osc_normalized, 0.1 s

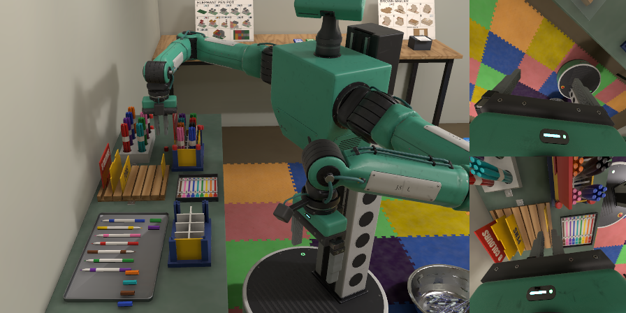R 481 -310 180, 0 0 -100, -93 36 0, 16. L 436 515 251, 0 0 -100, 0 -100 0, 110. Base. Camera 880 1066 850, -39 -79 -48, -90 44 0

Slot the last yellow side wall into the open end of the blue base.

[-0.003, -0.016, -0.100, -0.001, 0.001, -0.013, 0.71, 0.000, 0.000, 0.000, 0.000, 0.000, 0.000, -1.00, 0.000, 0.000, 0.000]
